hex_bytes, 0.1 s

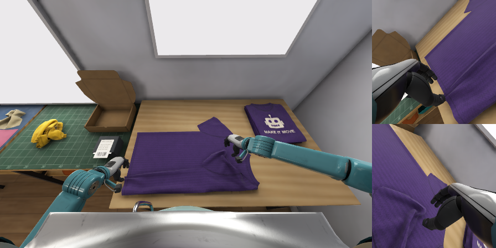R 233 599 296, 1 100 -4, -30 4 95, 45, tips 15 17 125, 21 77 125, 4 77 125. L -291 600 180, 0 100 -6, 1 -6 -100, 44, tips 15 -17 124, 21 -76 125, 4 -76 125. Base. Head 0 52. Camera 689, 0 79 62, 100 0 0

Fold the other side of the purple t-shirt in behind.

7E575580B7DC7F58488AC80080080080080080080080080080583780781480180097E8017F1800800810800800800800800800800800800
